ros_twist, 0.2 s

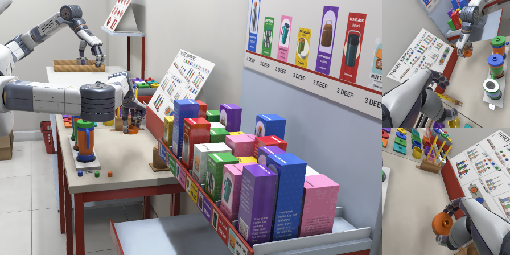R 545 12 963, 0 0 -100, 63 78 0, 51, tips 15 14 124, 24 80 125, 6 79 125, -10 41 58, -21 41 53. L 433 310 1161, -1 0 -100, -77 64 1, 57, tips 15 -10 125, 24 -82 125, 6 -83 125, -9 -40 66, -21 -39 59. Base. Camera 228 -1577 1471, 32 90 -29, 95 -32 5

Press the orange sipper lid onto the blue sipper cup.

right_twist: {linear: {x: -0.130, y: 0.151, z: 0.097}, angular: {x: 0.00, y: -0.01, z: -0.27}}
right_gripper: {position: 0.036}
right_thumb: {thumb_x: 0.000, thumb_y: 0.000, thumb_z: 0.000}
right_index: {index_x: 0.000, index_y: 0.000, index_z: 0.000}
right_middle: {middle_x: 0.000, middle_y: 0.000, middle_z: 0.000}
right_ring: {ring_x: 0.000, ring_y: 0.000, ring_z: 0.000}
right_little: {little_x: -0.001, little_y: 0.002, little_z: -0.005}
left_twist: {linear: {x: -0.002, y: -0.001, z: 0.000}, angular: {x: 0.00, y: 0.00, z: 0.00}}
left_gripper: {position: 0.057}
left_thumb: {thumb_x: 0.000, thumb_y: 0.000, thumb_z: 0.000}
left_index: {index_x: 0.000, index_y: 0.000, index_z: 0.000}
left_middle: {middle_x: 0.000, middle_y: 0.000, middle_z: 0.000}
left_ring: {ring_x: 0.000, ring_y: 0.000, ring_z: 0.000}
left_little: {little_x: 0.000, little_y: 0.000, little_z: 0.000}
cmd_vel: {linear: {x: 0.000, y: 0.000}, angular: {z: 0.00}}
